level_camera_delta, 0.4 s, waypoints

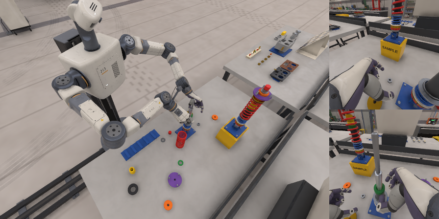R 167 773 531, 47 82 33, 58 0 -81, 27, tips 16 17 106, 17 76 108, 6 44 74, -10 40 66, -21 40 59. L 244 863 642, 1 82 -57, -100 0 -1, 48, tips 15 -4 124, 15 -90 126, 6 -44 74, -10 -40 66, -21 -39 59. Base. Camera 987, 2 80 60, 100 -3 0

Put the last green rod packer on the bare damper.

R428545386500526500499t501500500i500500500m500500500r500501500l500500500 L500500500500500500501t500501500i500499500m500500500r500500500l500500500 B500500500
